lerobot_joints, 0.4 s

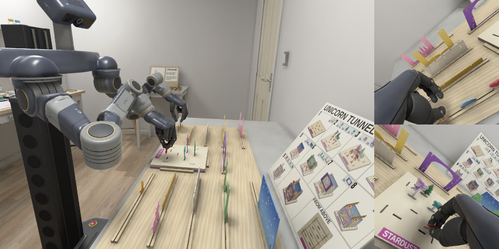R joints 24 75 -80 120 39 -105 82, 426 -45 878, 6 -1 -100, 100 -1 6, 0, tips 15 40 124, 24 52 126, 7 53 125, -10 42 56, -22 41 51. L joints 79 52 -64 128 49 -94 23, 415 292 884, 6 0 -100, -100 1 -6, 13, tips 15 -33 125, 24 -61 126, 6 -61 125, -10 -40 66, -22 -39 60. Torso joints 454. Base. Camera 606 -808 1197, -13 95 -29, 99 14 1
{"right_j1.pos": 23.7, "right_j2.pos": 74.6, "right_j3.pos": -79.8, "right_j4.pos": 120.0, "right_j5.pos": 39.2, "right_j6.pos": -105.4, "right_j7.pos": 82.3, "right_grip.pos": 0, "right_thumb_x.pos": 14.7, "right_thumb_y.pos": 40.1, "right_thumb_z.pos": 124.4, "right_index_x.pos": 24.0, "right_index_y.pos": 52.2, "right_index_z.pos": 125.7, "right_middle_x.pos": 6.8, "right_middle_y.pos": 52.6, "right_middle_z.pos": 125.1, "right_ring_x.pos": -9.8, "right_ring_y.pos": 42.3, "right_ring_z.pos": 55.7, "right_little_x.pos": -22.0, "right_little_y.pos": 41.4, "right_little_z.pos": 50.6, "left_j1.pos": 79.0, "left_j2.pos": 51.9, "left_j3.pos": -63.6, "left_j4.pos": 127.6, "left_j5.pos": 49.3, "left_j6.pos": -93.9, "left_j7.pos": 22.7, "left_grip.pos": 14, "left_thumb_x.pos": 14.7, "left_thumb_y.pos": -32.7, "left_thumb_z.pos": 124.7, "left_index_x.pos": 23.5, "left_index_y.pos": -60.7, "left_index_z.pos": 125.6, "left_middle_x.pos": 6.4, "left_middle_y.pos": -60.7, "left_middle_z.pos": 125.1, "left_ring_x.pos": -9.7, "left_ring_y.pos": -40.0, "left_ring_z.pos": 65.8, "left_little_x.pos": -21.7, "left_little_y.pos": -39.1, "left_little_z.pos": 59.6, "t1.pos": 454.2, "forward.pos": 0.0, "left.pos": 0.0, "turn_left.pos": 0.0}

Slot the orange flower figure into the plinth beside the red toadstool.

{"right_j1.pos": 23.3, "right_j2.pos": 73.8, "right_j3.pos": -81.2, "right_j4.pos": 119.3, "right_j5.pos": 37.8, "right_j6.pos": -104.3, "right_j7.pos": 82.8, "right_grip.pos": 0, "right_thumb_x.pos": 16.6, "right_thumb_y.pos": 53.3, "right_thumb_z.pos": 119.1, "right_index_x.pos": 22.3, "right_index_y.pos": 45.9, "right_index_z.pos": 122.5, "right_middle_x.pos": 6.1, "right_middle_y.pos": 45.9, "right_middle_z.pos": 122.0, "right_ring_x.pos": -9.9, "right_ring_y.pos": 42.5, "right_ring_z.pos": 55.6, "right_little_x.pos": -21.7, "right_little_y.pos": 41.4, "right_little_z.pos": 50.5, "left_j1.pos": 86.7, "left_j2.pos": 46.4, "left_j3.pos": -64.2, "left_j4.pos": 126.4, "left_j5.pos": 49.0, "left_j6.pos": -92.0, "left_j7.pos": 12.9, "left_grip.pos": 13, "left_thumb_x.pos": 14.8, "left_thumb_y.pos": -32.7, "left_thumb_z.pos": 124.8, "left_index_x.pos": 23.5, "left_index_y.pos": -60.7, "left_index_z.pos": 125.6, "left_middle_x.pos": 6.4, "left_middle_y.pos": -60.7, "left_middle_z.pos": 125.0, "left_ring_x.pos": -9.7, "left_ring_y.pos": -40.1, "left_ring_z.pos": 65.2, "left_little_x.pos": -21.3, "left_little_y.pos": -39.1, "left_little_z.pos": 58.9, "t1.pos": 454.7, "forward.pos": 0.0, "left.pos": -0.1, "turn_left.pos": 0.0}
